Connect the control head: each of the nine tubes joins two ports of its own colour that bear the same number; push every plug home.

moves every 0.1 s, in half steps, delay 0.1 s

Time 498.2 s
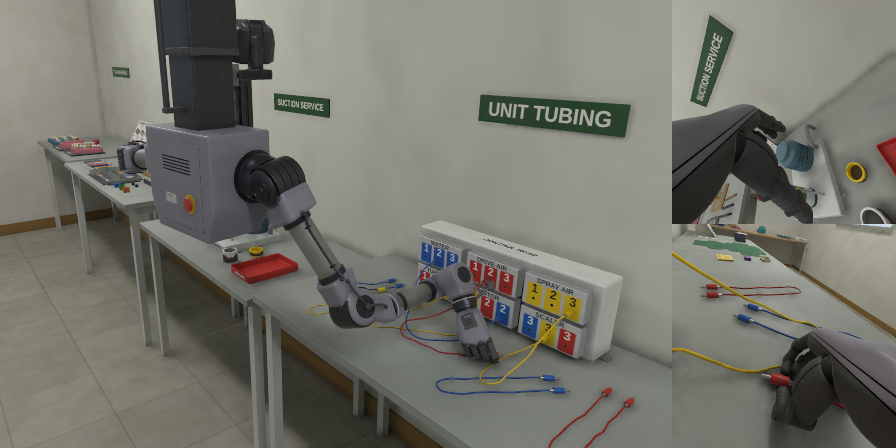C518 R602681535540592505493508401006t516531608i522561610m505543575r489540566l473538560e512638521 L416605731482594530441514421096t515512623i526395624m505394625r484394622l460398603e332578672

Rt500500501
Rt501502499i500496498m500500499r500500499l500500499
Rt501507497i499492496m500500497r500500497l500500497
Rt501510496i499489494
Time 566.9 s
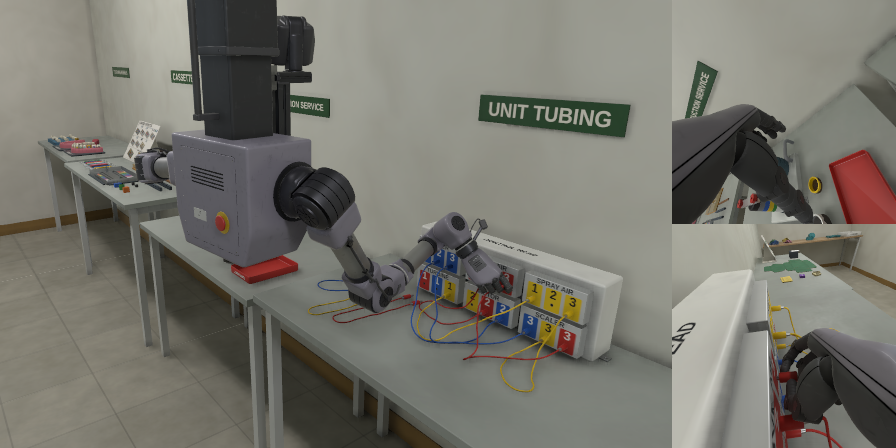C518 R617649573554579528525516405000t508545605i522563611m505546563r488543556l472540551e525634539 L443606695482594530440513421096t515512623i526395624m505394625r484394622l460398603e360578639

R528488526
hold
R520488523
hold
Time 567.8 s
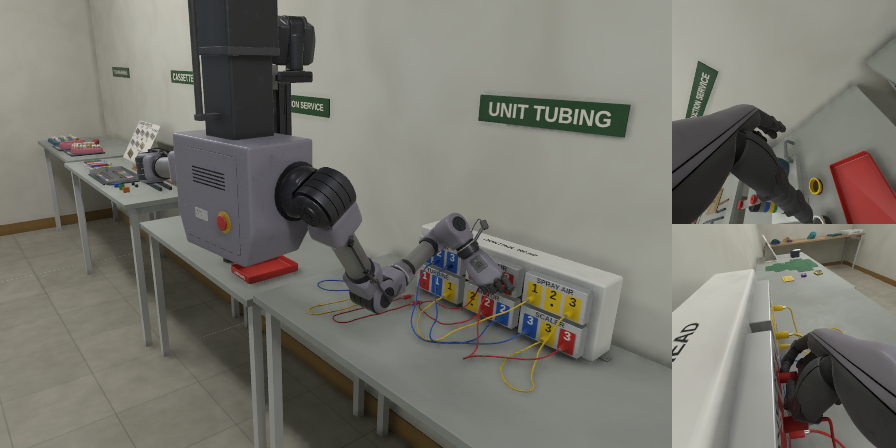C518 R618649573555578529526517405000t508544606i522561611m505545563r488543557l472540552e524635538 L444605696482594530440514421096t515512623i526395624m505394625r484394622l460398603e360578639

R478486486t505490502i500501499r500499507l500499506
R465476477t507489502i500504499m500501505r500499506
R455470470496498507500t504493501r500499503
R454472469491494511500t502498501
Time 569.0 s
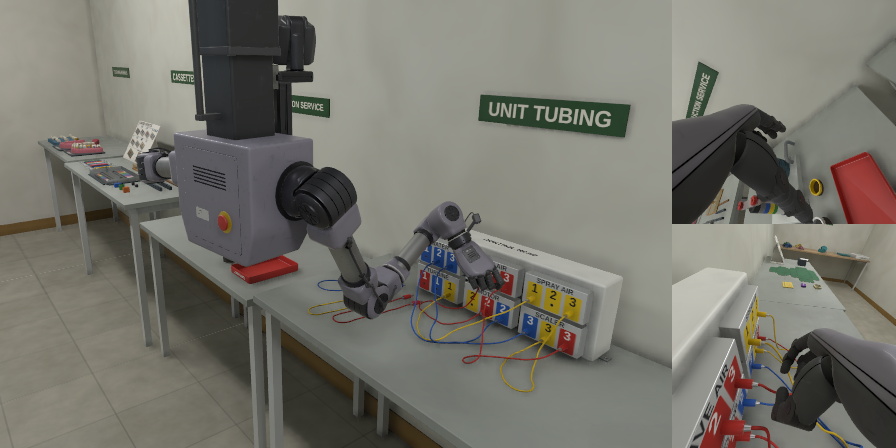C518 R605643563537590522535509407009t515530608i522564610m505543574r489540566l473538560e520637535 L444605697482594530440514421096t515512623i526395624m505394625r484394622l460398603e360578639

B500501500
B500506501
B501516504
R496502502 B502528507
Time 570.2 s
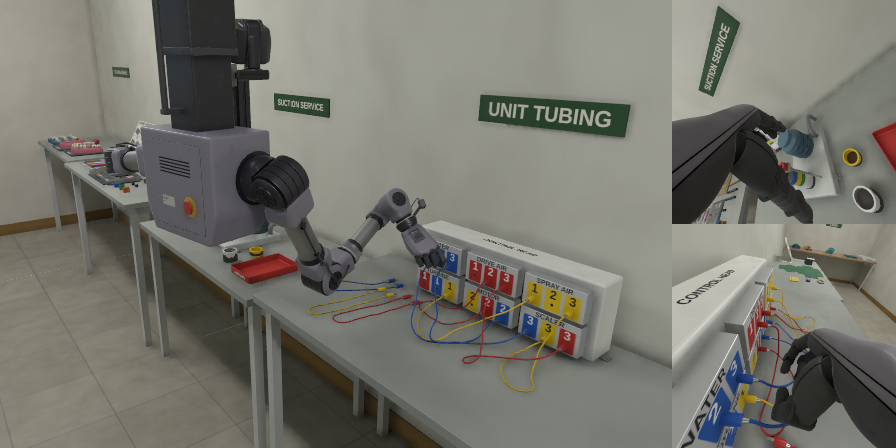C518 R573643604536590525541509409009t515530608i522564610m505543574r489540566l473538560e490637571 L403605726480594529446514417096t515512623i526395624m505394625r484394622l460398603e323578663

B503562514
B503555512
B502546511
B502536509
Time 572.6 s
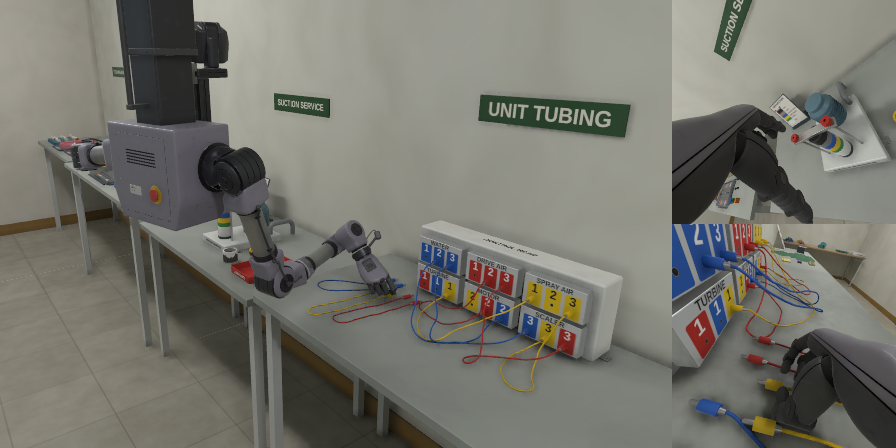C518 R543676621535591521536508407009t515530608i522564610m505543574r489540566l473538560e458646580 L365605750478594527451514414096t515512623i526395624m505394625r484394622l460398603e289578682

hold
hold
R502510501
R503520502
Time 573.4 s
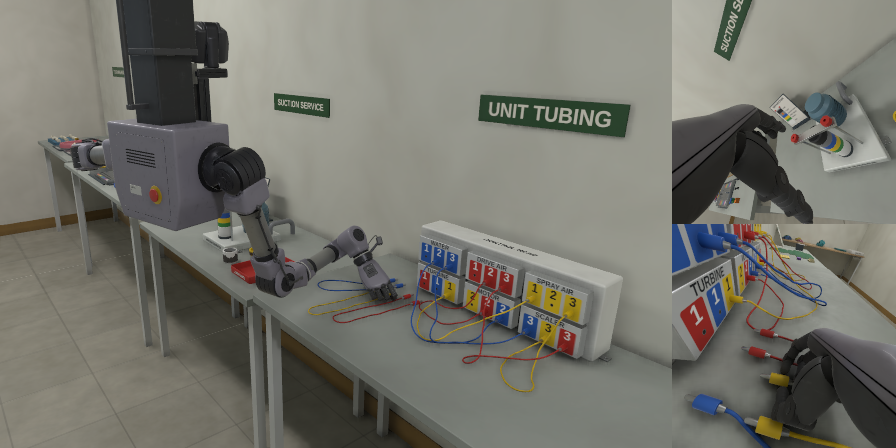C518 R544680621535592520535508407008t515530608i522563610m505543574r489540566l473538560e459646581 L365605750479594528451514414096t515512623i526395624m505394625r484394622l460398603e289578682

R500502500
Rt500503500i500496500
Rt500504500i500495500
hold
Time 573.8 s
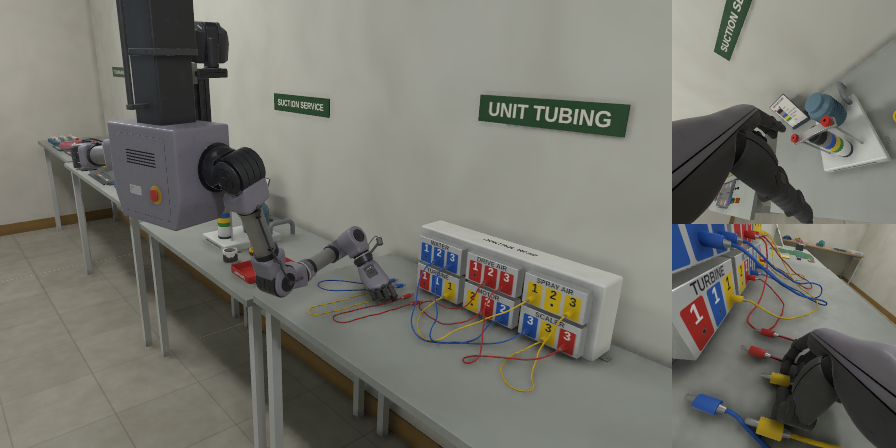C518 R545681621535592520535508407006t516531608i522562610m505543574r489540566l473538560e459646581 L365605750479594528451514414096t515512623i526395624m505394625r484394622l460398603e289578682

Rt500503500i500495500
Rt500498500i500499499
Rt500502499i499496498m500500499r500500499l500500499
Rt501507497i499492495m500500497r500500497l500500497
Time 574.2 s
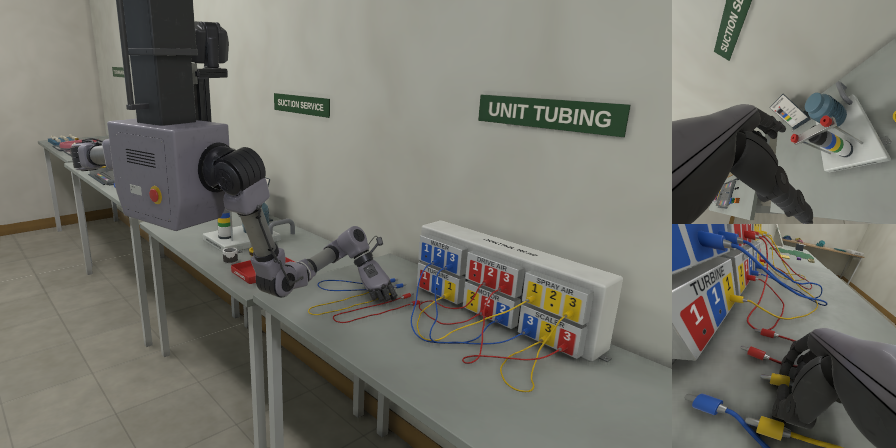C518 R545681621535592520535508407003t516533608i522559610m505543574r489540566l473538560e459646581 L365605750479594527451514414096t515512623i526395624m505394625r484394622l460398603e289578682

Rt501511496i499489495
R493488496t501508497i499491496m500500497r500500497
R487462487i499493497m500500497r500500497l500500498
R497434479t502506498m500500497l500500498
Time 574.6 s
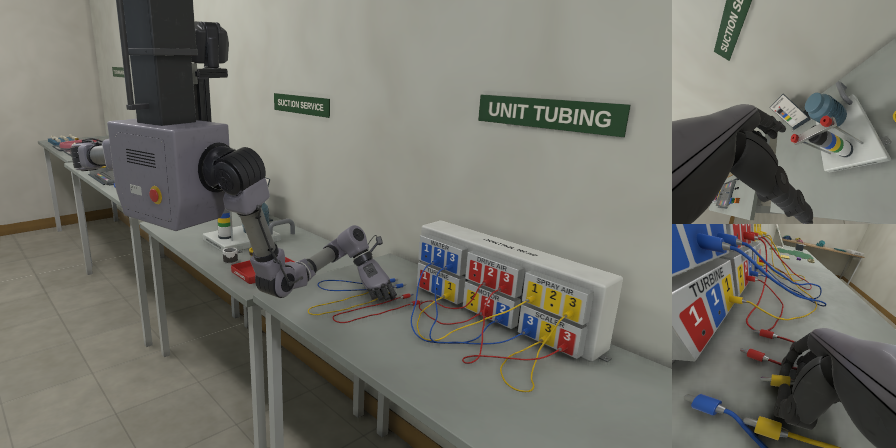C518 R544679621535592520535508407001t515534608i522556609m505544571r489540563l473538557e459646581 L365605750479594527451514414096t515512623i526395624m505394625r484394622l460398603e289578682

R525414471501498498500t502504499i500495498m500500497r500500497l500500498
R547404466t502505498i500494497m500500497r500500497l500500498
R555402465501498498500t501504499i499495498m500500497l500501498
R556406463501498498500t501504498m500500497r500501497l500501498
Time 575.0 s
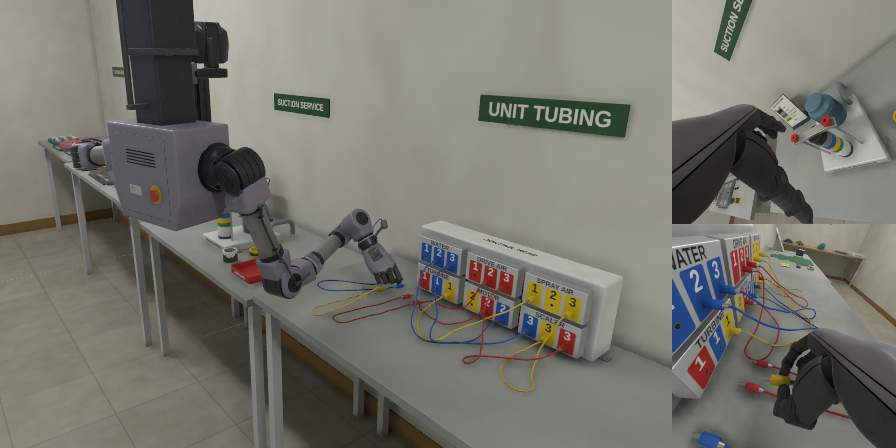C518 R549661615535591521536508407001t515534608i522557610m505544567r489540559l473538554e464645578 L365605750479594527451514414096t515512623i526395624m505394625r484394622l460398603e289578682

R561410459501496498500m500500497l500501498
R570428453501496498500m500501498l500501498
R584450446501496498500r500501499
R593476440501496498500
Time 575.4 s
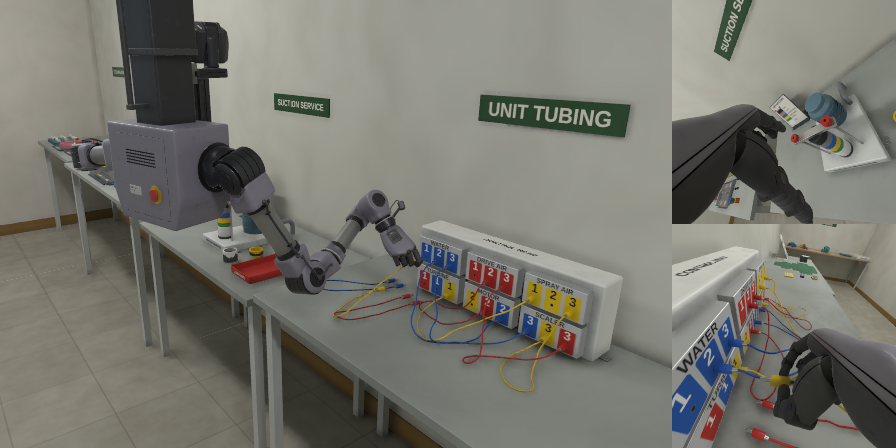C518 R562645606536590523539509408002t515533608i522556610m505544563r488541557l472539552e481640571 L365605750479594527451514414096t515512623i526395624m505394625r484394622l460398603e289578682

R597492435502496497500
R596504437502496497500t502506498i500494497r500501500
R596514437t502507497i500493496
R586532444501496498500t502508497
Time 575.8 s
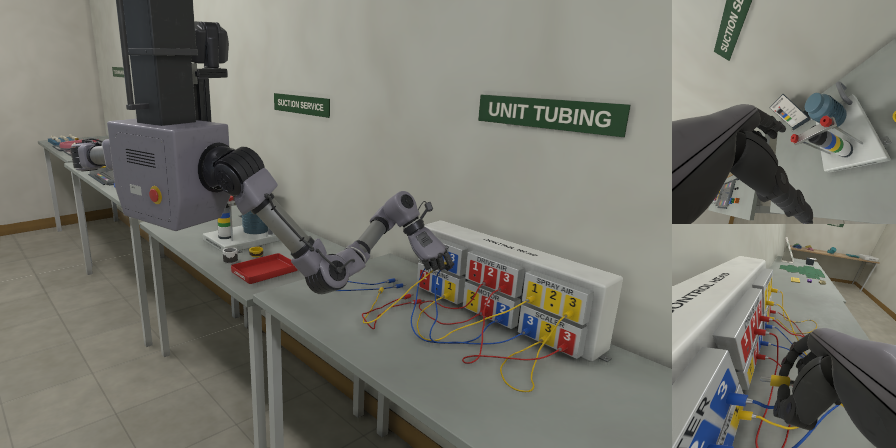C518 R582643593536590526541509409002t515533608i522556610m505545563r488542556l472540551e496632556 L365605750479594527451514414096t515512623i526395624m505394625r484394622l460398603e289579682

R566556455501496496500t502509496i500492494m500501499
R541578472t502510496i499491494
R518586491501498498500t502511496i499490494
R508584503l500501499
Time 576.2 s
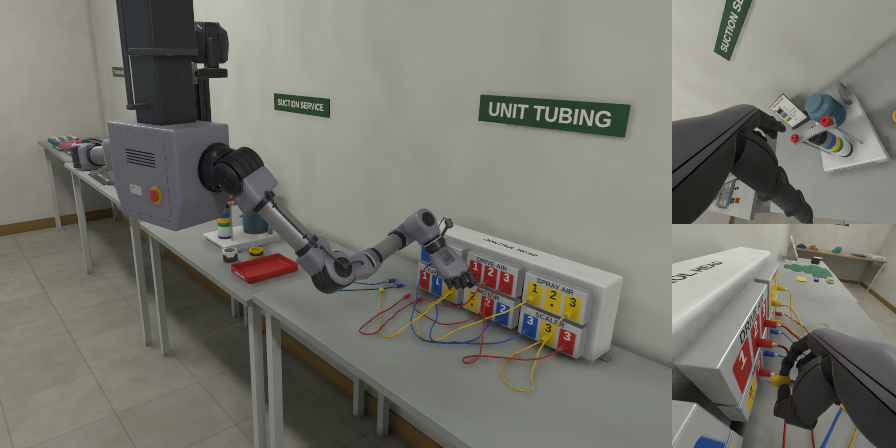C518 R595655585537589527543509410002t514534608i522556609m505545563r488543556l472540551e500627549 L365605750479594527451514414096t515512623i526395624m505394625r484394622l460398603e289578682

R506574506
R504564508t502509496i499491495r500500499
R504558508t502506498i499494497
R504544505t502505498i499495498
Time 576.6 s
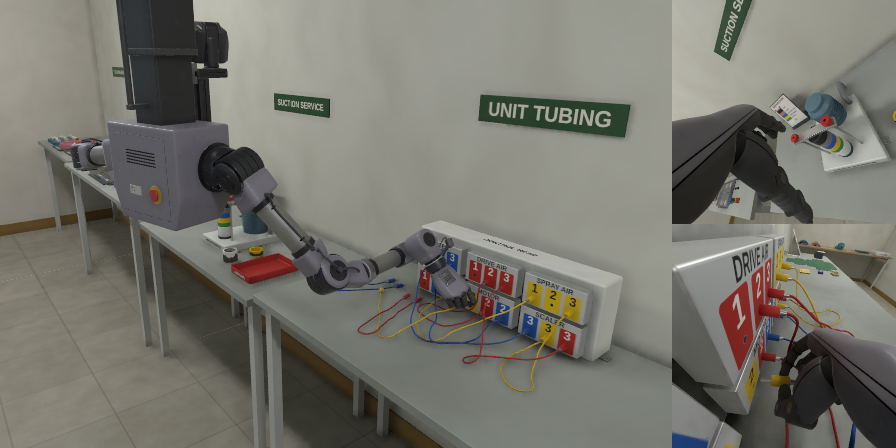C518 R596670586537589527544509411001t514534608i522556609m505546562r488543556l472541550e497631553 L365605750478594528451514414096t515512623i526395624m505394625r484394622l460398603e289578682

R502524501
hold
hold
hold
hold
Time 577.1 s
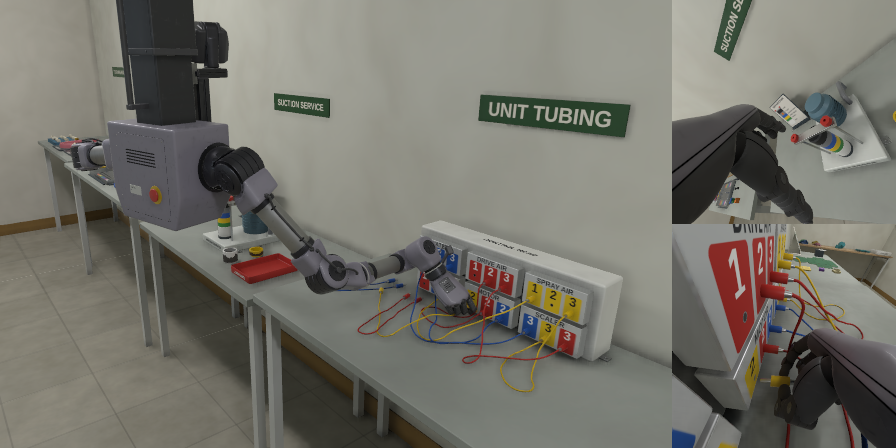C518 R597674586537589527544509411002t514534608i522556610m505546562r488543555l472541550e496632556 L365605750478594528451514414096t515512623i526395624m505394625r484394622l460398603e289578682

hold
hold
R501500498
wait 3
R501500503501506498500
R502500504502510497500
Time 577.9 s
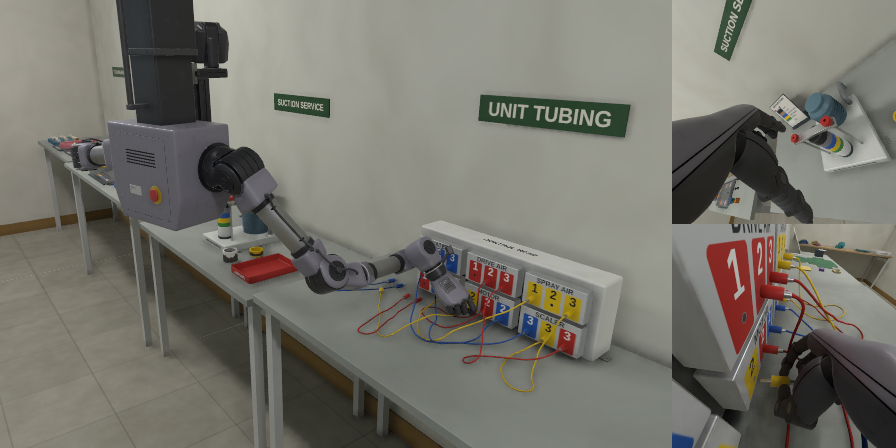C518 R597674586537589527544509411002t514534608i522556610m505546562r488543555l472541550e496632556 L365605750479594527451514414096t515512623i526395624m505394625r484394622l460398603e289578682

R503500507503512495500
R506498506503512495500
R507500507
R509500508
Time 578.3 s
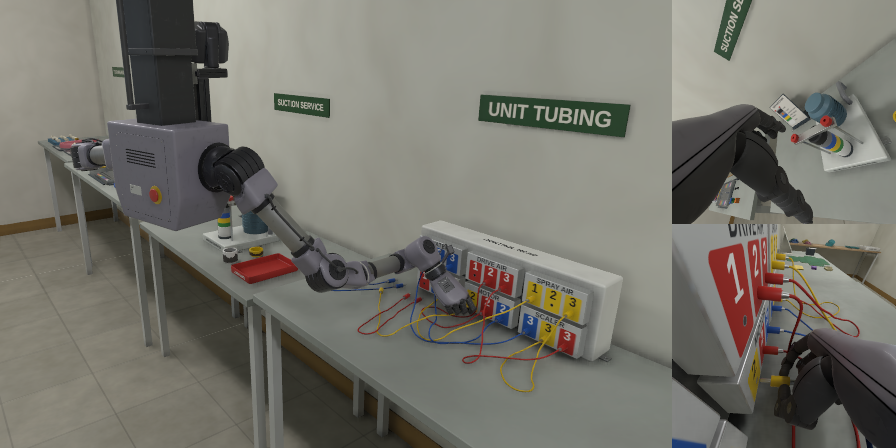C518 R597674587541587526537510408002t514534608i522556610m505546562r488543555l472541550e496632559 L365605750478594528451514414096t515512623i526395624m505394625r484394622l460398603e289578682

R507500507
hold
R502500501
hold
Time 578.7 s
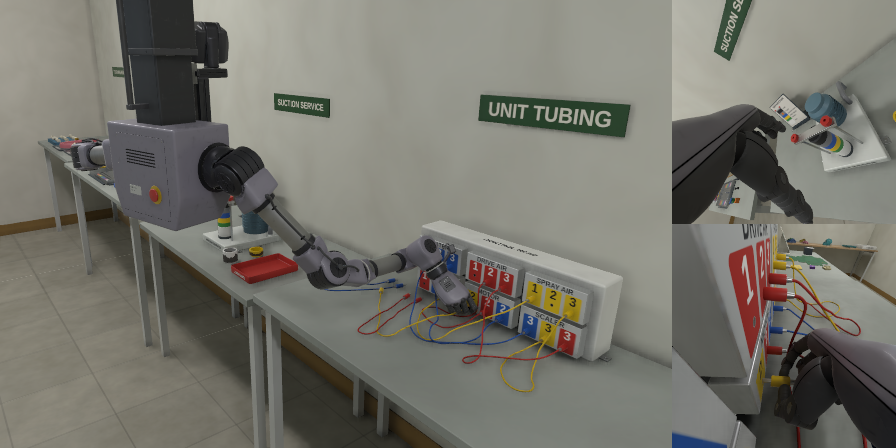C518 R599674588542587526536510407002t514534608i522556610m505546562r488543555l472541550e497631561 L365605750478594527451514414096t515512623i526395624m505394625r484394622l460398603e289578682

hold
R505498503505506496500t503511496i499489494m500499502r500500502l500499501
R509496508507510493500t504518491i499483489l500499502
R510494517509516489500t506526484i498476481
R512490522511518488500t508529481i498474478l500500501
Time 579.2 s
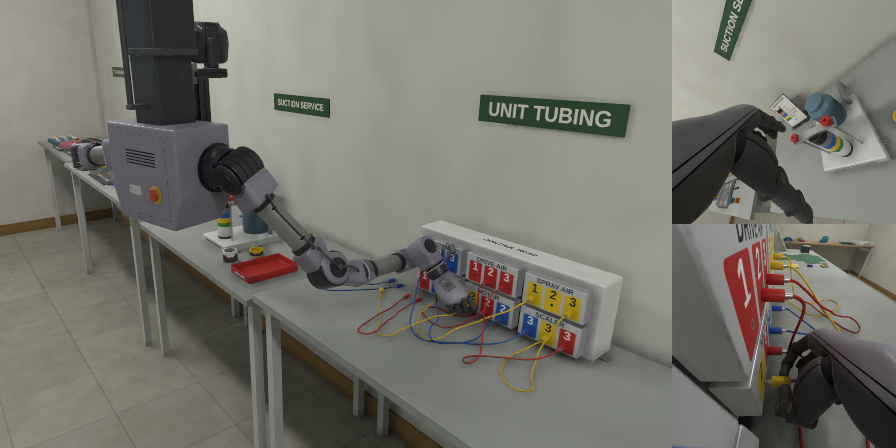C518 R599674588545585526533511406000t513535608i522556610m505545564r488543557l472540551e497631562 L365605750478594527451514414096t515512623i526395624m505394625r484394622l460398603e289578682

R514488526513518487500t509531478i498472474m500500499r500500499l500500499
R514486529513516487500i498471474
R517484533512510486500
R520484535511506488500
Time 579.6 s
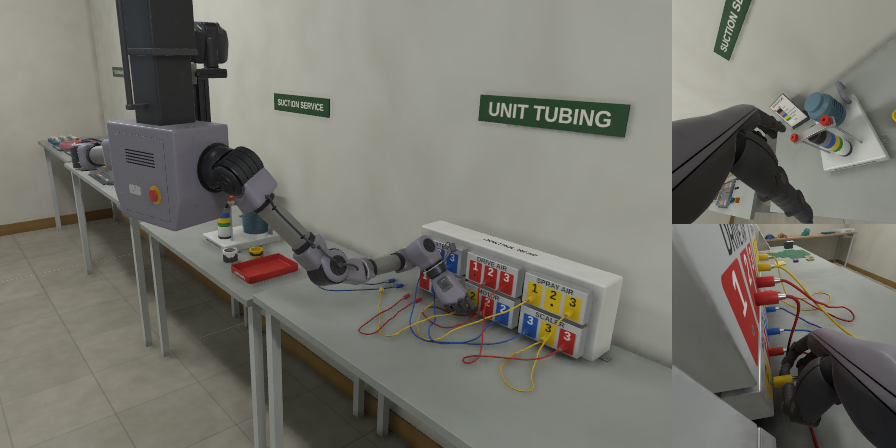C518 R601673590554580526522516404000t509540607i522558610m505545564r488543557l472540551e497630566 L364606750478594527451514414096t515512623i526395624m505394625r484394622l460398603e289578682

R522484536508502491500
R524482536t513524482i497467473m500500499l500501500
R524482536
hold
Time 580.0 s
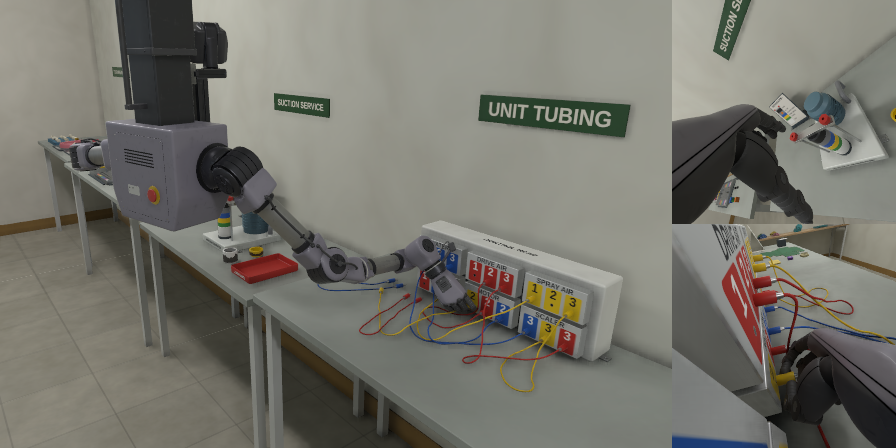C518 R602673592559577526518519404000t507544606i522560610m505545564r488543557l472540551e497630569 L364606749478594527451514414096t515512623i526395624m505394625r484394622l460398603e289578682

hold
hold
R510492514t512520484i497468476m500499500l500499500
R501500498t509508494i499480488m500500502r500499504l500498503
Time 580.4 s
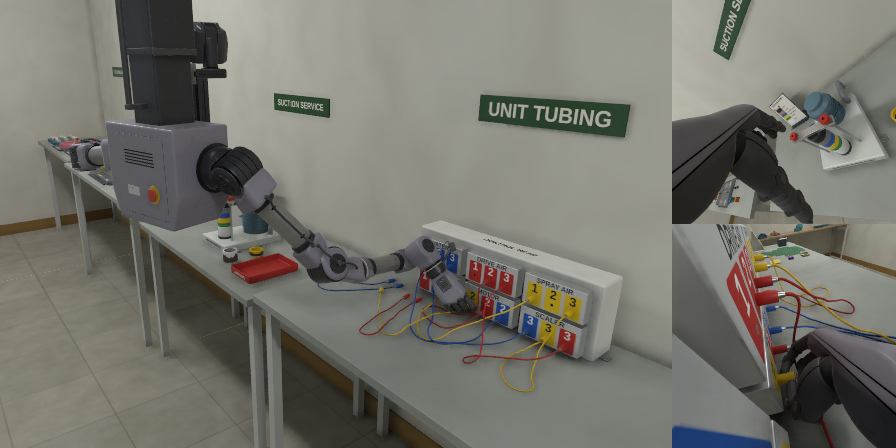C518 R602673592559576527519519404000t507544606i522561610m505546563r488543557l472541551e497630569 L364606749478594527451514414096t515512623i526395624m505394625r484394622l460398603e289578682

R496502492t506492502i500497497m500499506r500499505l500499504
R491498492t508494502i500497499m500499508r500497507l501498506
R477484484t508492502i500501500m500500507r500498508l500498506
R463466475t506490501i500504499m500500506r500499507l500499504
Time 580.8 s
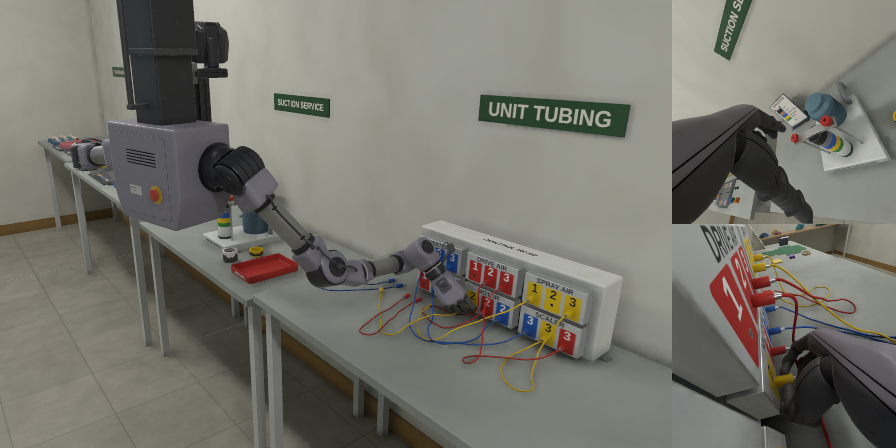C518 R602672591560575528520520404000t511537608i522559610m505544568r489541561l473539555e495632564 L365605750479594527451514414096t515512623i526395624m505394625r484394622l460398603e289578682

R462440474t503492501i501505499m500499504r500500504
R471418483499496502500t500496500i500504500m500499502r500501500l500500501
R481398497496492502500t499500500r500500498
R482398509494490506500i500499500
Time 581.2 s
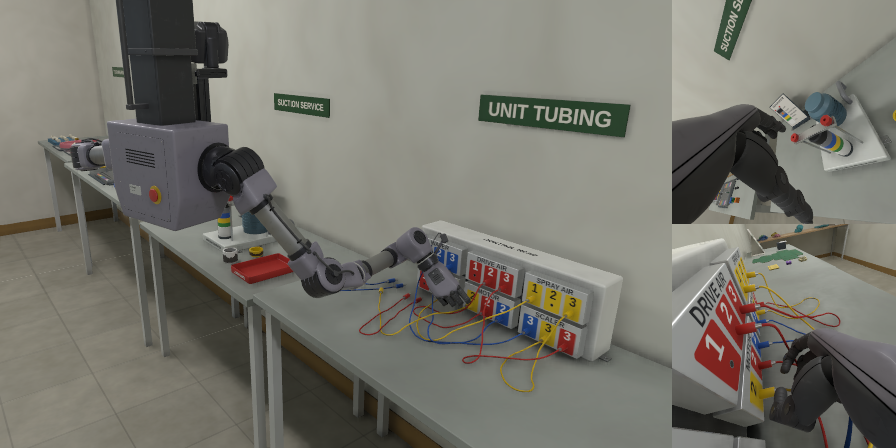C518 R594661587559575528521520404010t517528609i522564609m505543575r489540568l473538559e494633552 L364605750478594527451514414096t515512623i526395624m505394625r484394622l460398603e289578682

R462416535493488507500t499501500
R440446556492484509500
R423470571491480511500
R418482575488478511500
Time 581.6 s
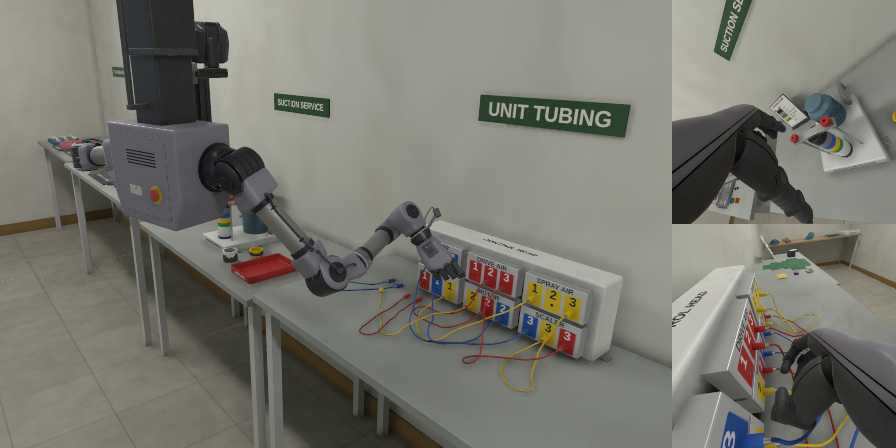C518 R587645593553579530528516405009t516529609i522563610m505543574r489540566l473537560e495632553 L365605750479594527451514414096t515512623i526395624m505394625r484394622l460398603e289578682

R418490575487476513500
R420492576487476513500
R420496576487474513500
R421502575487474513500
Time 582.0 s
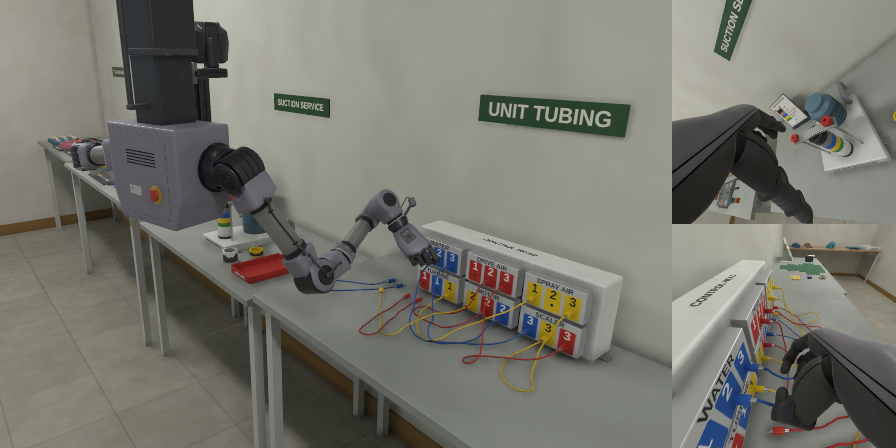C518 R570642608542586530542511410008t515530609i522563609m505543574r489540566l473537560e486638567 L365605750478594528451514414096t515512623i526395624m505394625r484394622l460398603e289578682

R433528564489478512500
R452556550492484509500
R477582528497490505500
R495594511
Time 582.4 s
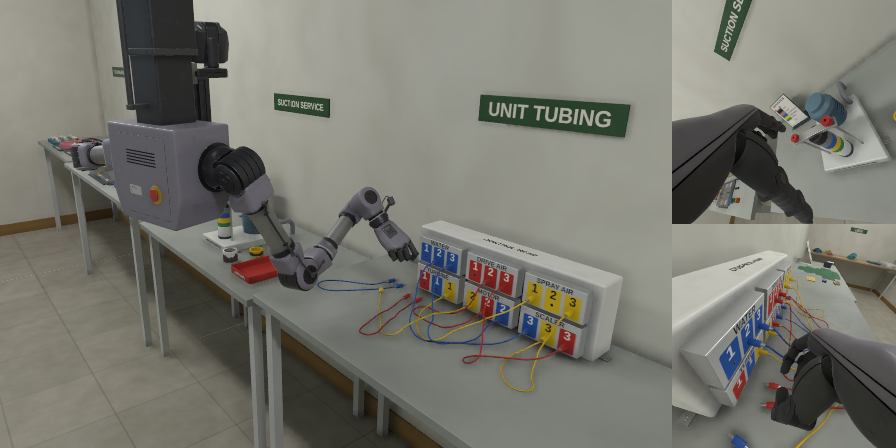C518 R555647621530591528555508417008t515530609i522563609m505543574r489540566l473537560e474641580 L365605751478594528451514414096t515512623i526395624m505394625r484394622l460398603e289578682

R505598503
R508596498
R524578478
R542556451
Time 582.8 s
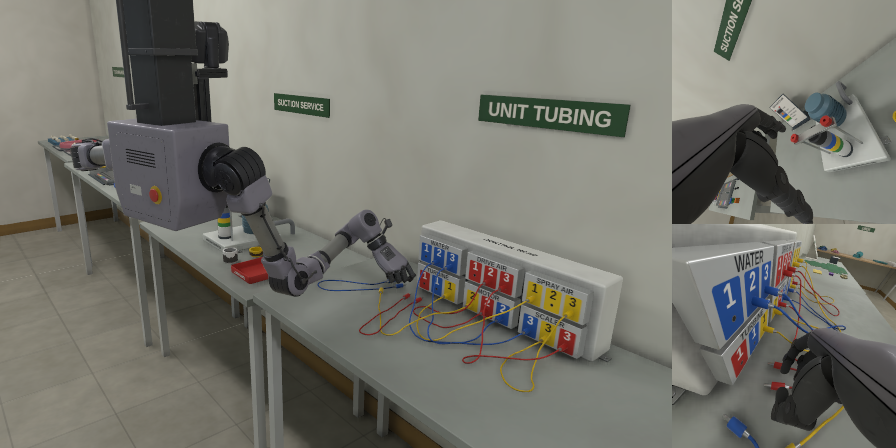C518 R555667623529591529557508418008t515530609i522563609m505543574r489540566l473537560e469644577 L365605750478594527451514414096t515512623i526395624m505394625r484394622l460398603e289578682

R551530442
R541512453
R523504472
R509500489
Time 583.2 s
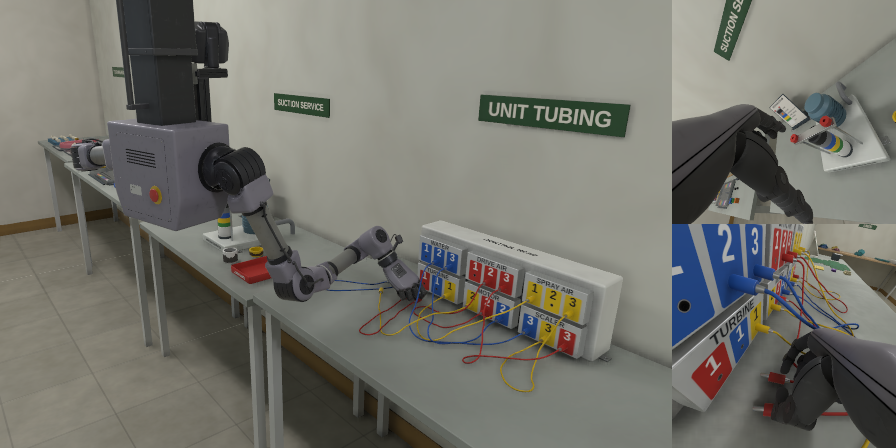C518 R564675613529591529556508418008t515530609i522563609m505543574r489540566l473537560e474644567 L365605750479594527451514414096t515512623i526395624m505394625r484394622l460398603e289578682

hold
hold
hold
R502510501
R503522502498500499500
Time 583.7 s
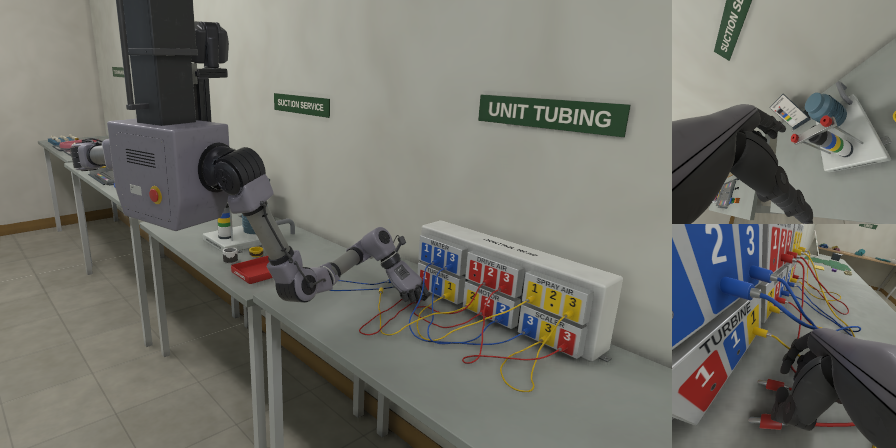C518 R565675612529591529557508418008t515530609i522563609m505543574r489540566l473537560e475644566 L365605750479594527451514414096t515512623i526395624m505394625r484394622l460398603e289578682

R503528502
R503524502
R503516499
Rt500501500i500498500
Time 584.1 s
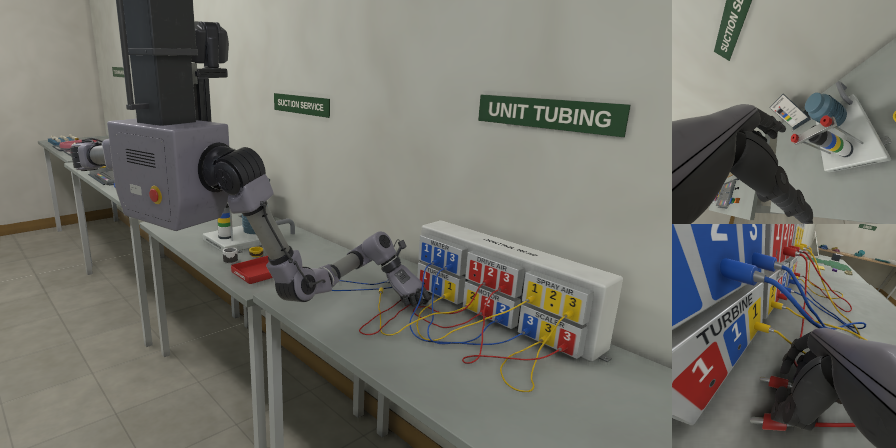C518 R566679612529591529557507418008t516530609i522563609m505543574r489540566l473537560e475644567 L365605750479594528451514414096t515512623i526395624m505394625r484394622l460398603e289578682

R493512503t499504500i499495500
hold
Ri499495500
Rt500498500i500499500
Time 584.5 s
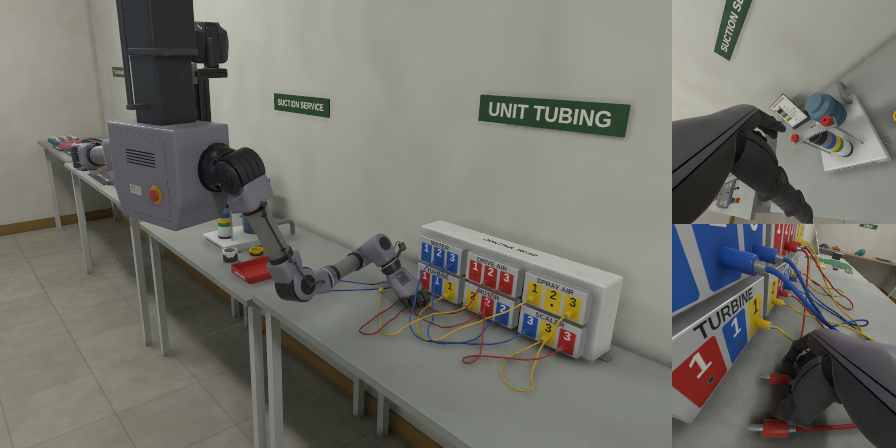C518 R566681612529591529557508418003t516533608i522559610m505543574r489540566l473537560e475644567 L365605750478594528451514414096t515512623i526395624m505394625r484394622l460398603e289578682

Rt501502499i500496498m500500499r500500499l500500499
Rt501507497i500493496m500500497r500500497l500500497
Rt501510496i499491495
Rt500507497i499494496m500500497r500500497
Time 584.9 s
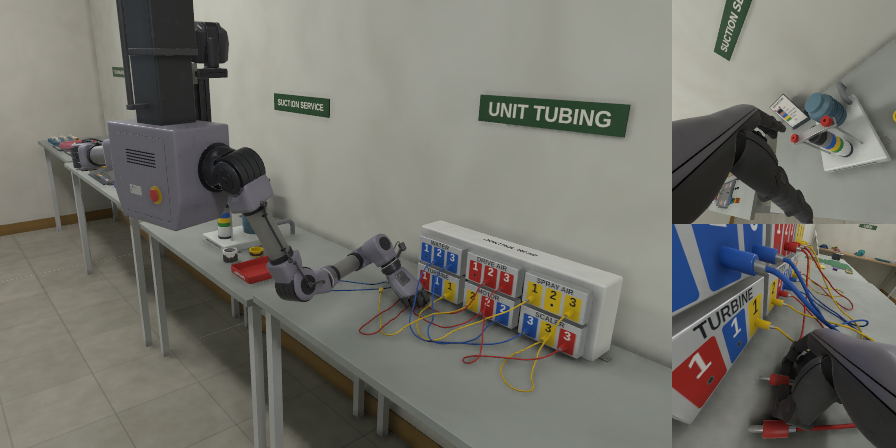C518 R566681612529591528557507418002t516533608i522557609m505543573r489540565l473537559e475644567 L365605750479594527451514414096t515512623i526395624m505394625r484394622l460398603e289578682

Rt500505499i499495498m500500497r500500497l500500498
Rt501504499i500496498m500500497l500500498
Rm500500497r500500497l500500498
Rt501505499i500495498m500500497r500501497l500500498
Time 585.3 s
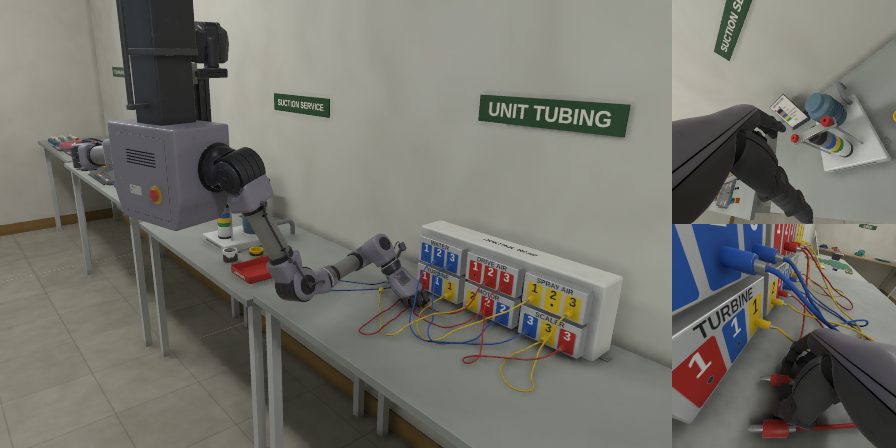C518 R566681612529591528557507418001t515534607i522557609m505544569r489540561l473537556e475644567 L365605750479594528451514414096t515512623i526395624m505394625r484394622l460398603e289578682

R498498499t501507498i499493497m500500497l500501498
R491478492t501508497i499492496m500500497r500501498l500501498
R482452488t501506497i499493496m500500497r500501498l500501498
R473424501501502498500t502503499i500496498l500501498
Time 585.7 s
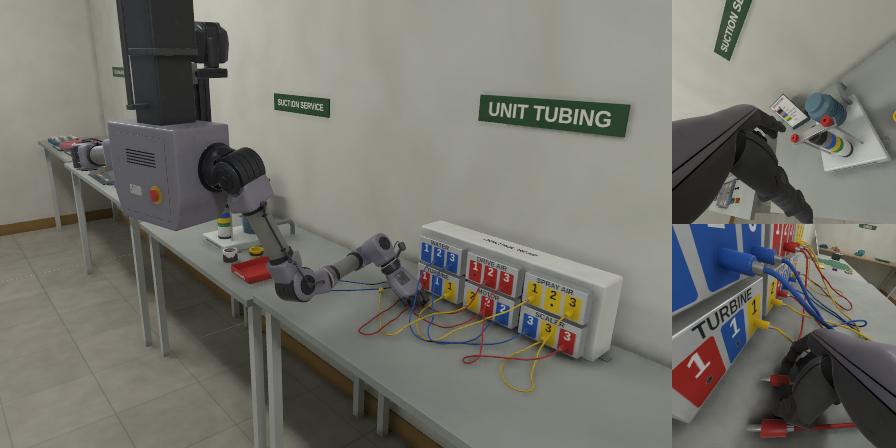C518 R565679611529591528557507418001t515534608i522557610m505544566r488541558l473538553e474644566 L365605750479594528451514414096t515512623i526395624m505394625r484394622l460398603e289578682

R468408519502506497500t502505498i500495497m500501498r500501499
R475394527504508498500t502506498i500494497r500501499l500501499
R489388517504508498500t501507497i499493496m500501499l500501499
R509388497501508498500t501509496i499491495
